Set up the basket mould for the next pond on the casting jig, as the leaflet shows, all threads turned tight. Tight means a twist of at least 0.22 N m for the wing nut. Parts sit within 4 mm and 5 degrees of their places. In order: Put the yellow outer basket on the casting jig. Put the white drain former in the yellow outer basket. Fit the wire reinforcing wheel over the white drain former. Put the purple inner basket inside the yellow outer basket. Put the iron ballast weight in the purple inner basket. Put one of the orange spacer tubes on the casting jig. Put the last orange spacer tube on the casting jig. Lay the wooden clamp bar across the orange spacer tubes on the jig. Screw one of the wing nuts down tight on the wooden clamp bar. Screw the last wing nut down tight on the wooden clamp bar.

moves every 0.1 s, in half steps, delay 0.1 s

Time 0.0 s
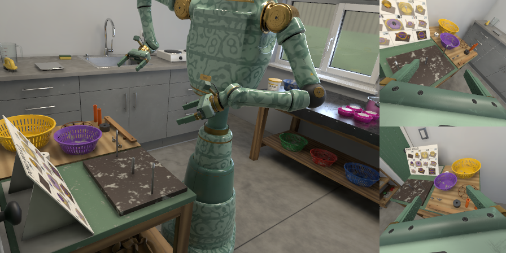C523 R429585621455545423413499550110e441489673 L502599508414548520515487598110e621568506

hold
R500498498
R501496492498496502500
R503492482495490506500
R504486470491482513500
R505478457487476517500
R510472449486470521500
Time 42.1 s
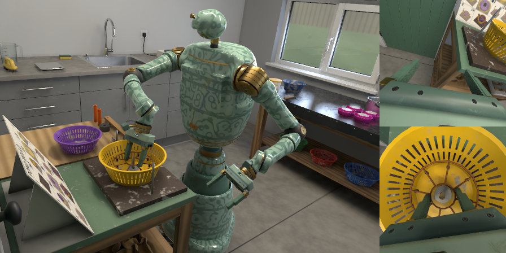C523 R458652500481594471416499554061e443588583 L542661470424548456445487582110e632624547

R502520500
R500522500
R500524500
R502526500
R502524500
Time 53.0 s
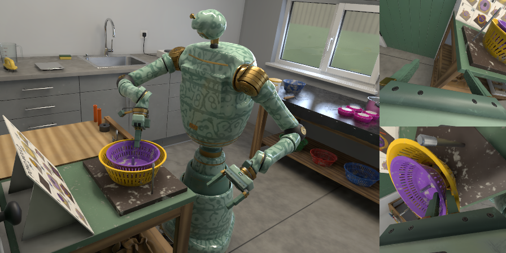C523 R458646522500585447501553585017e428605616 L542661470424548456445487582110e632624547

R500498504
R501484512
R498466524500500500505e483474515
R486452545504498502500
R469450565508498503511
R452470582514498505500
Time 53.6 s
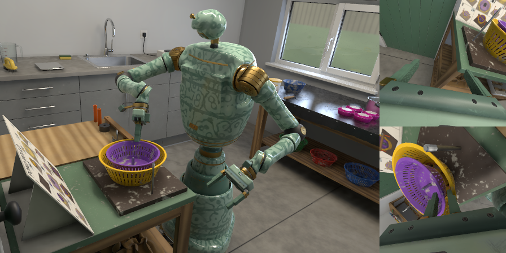C523 R457640527500585448501552585022e425600620 L542661470424548456445487582110e632624547

R441494591519498509510
R435516593521498508500
R435526593521498508510
R435532593521498508500
R435532593521498508510
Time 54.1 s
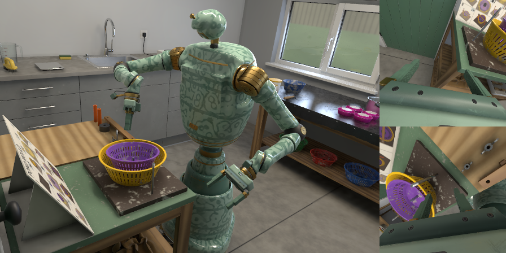C523 R444638547496591459497540591053e420592639 L542661470424548456445487582110e632624547

R435530593521498508500
R437530593521496508510
R437530591519496509500
R435528593519498509500
R435526593521498510500
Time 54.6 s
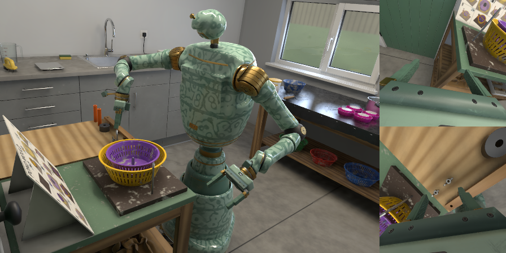C523 R425647574489597477491522597073e421587657 L542661470424548456445487582110e632624547

R435524591521498510500e512476549
R439522587519498509500
R446518579517500507500
R459512560512500505500
R471508540508500505500
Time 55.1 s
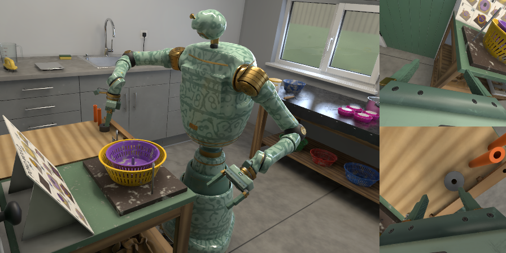C523 R408653597481598493488504599073e424583670 L542661470424548456445487582110e632624547

R486504521
hold
hold
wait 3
R502500498
hold
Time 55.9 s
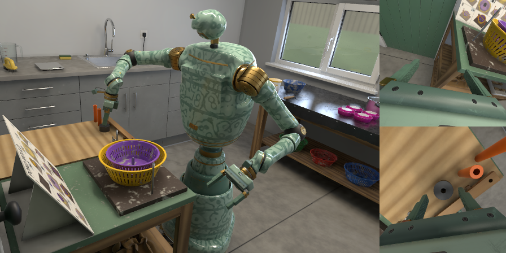C523 R404654602479598497488500599073e425582673 L542661470424548456445487582110e632624547

hold
hold
R498514502502500500500
R498528504
R496536504
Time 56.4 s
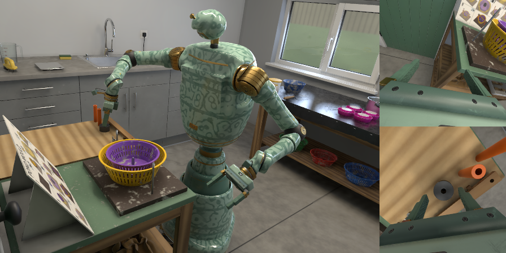C523 R404656602479598498488500599073e425582672 L542661470424548456445487582110e632624547

R494532502
R494528500
R496520498
R498512500
hold
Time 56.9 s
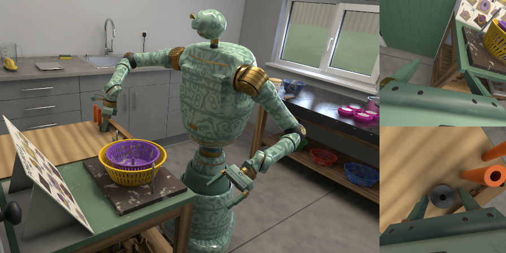C523 R403664603479598498488499599073e425586671 L542661470424548456445487582110e632624547

hold
R500498500500500500467
hold
hold
hold
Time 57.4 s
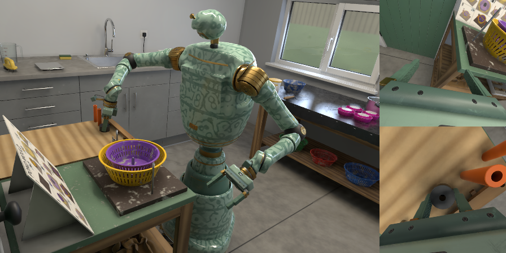C523 R403664603479598498488500599051e425586671 L542661470424548456445487582110e632624547

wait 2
R500492500
R500484498
R505474488500496500490
R514466475500492500490
R528454450500484500490
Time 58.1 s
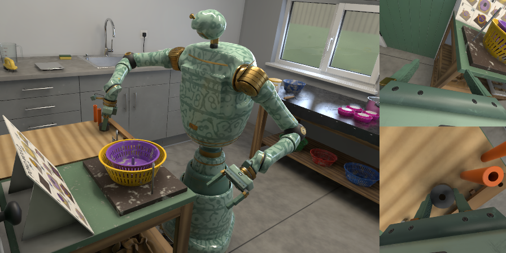C523 R403663602479598498488499599050e425585671 L542661470424548456445487582110e632624547

R540450425500476500500
R545448412500474500500e477494436
R547450412500474500500e476488430
R545450414498472500500e480486427
R545450414498472500500
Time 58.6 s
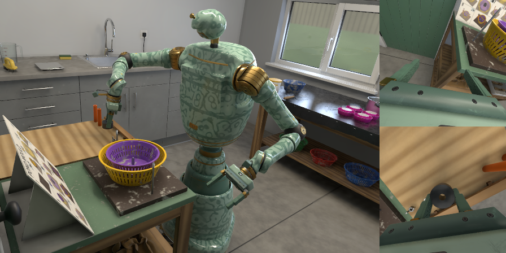C523 R413650583481598494468499595050e420583657 L542661470424548456445487582110e632624547

R545446414500472500500
R545446414500472500500
R545444416498472500500
R543442416498474500500
R544442418500474502500
